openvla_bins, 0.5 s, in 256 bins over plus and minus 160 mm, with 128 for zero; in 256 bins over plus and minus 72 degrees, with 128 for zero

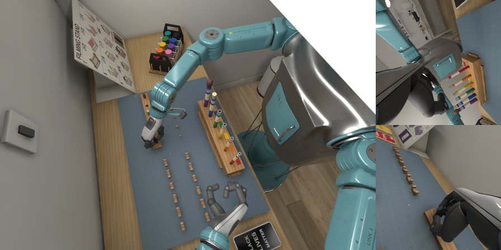R -132 71 731, 4 53 85, -67 64 -37, 2, tips 18 34 105, 19 58 107, 6 43 70. L 96 159 496, -17 -70 70, -98 15 -8, 12, tips 17 -28 107, 18 -66 107, 6 -43 74. Base. Camera 717, 0 -45 -89

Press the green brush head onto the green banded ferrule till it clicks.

179 92 87 129 127 128 0 128 129 128 128 127 128 128 128 125 128 128 128 128 128 128 30 128 128 128 128 128 128 128 128 128 128 128 128
